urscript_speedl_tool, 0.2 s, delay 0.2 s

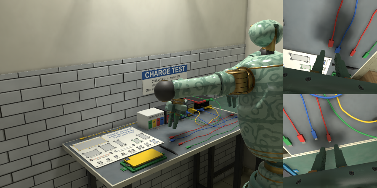R 566 533 1661, 21 96 17, -62 -1 78, 22. L 146 532 1338, -23 96 -17, 61 0 -80, 26. Base. Camera 604, -1 26 97, 100 3 0

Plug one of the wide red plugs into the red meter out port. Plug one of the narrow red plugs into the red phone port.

speedl(in_tool([0.029, -0.002, 0.113, 0.00, 0.00, 0.00]), a=5) # right
rq_move(205) # right
speedl(in_tool([0.032, 0.003, 0.115, 0.00, 0.06, -0.01]), a=5) # left
rq_move(195) # left
set_base([0.000, 0.000, 0.00])
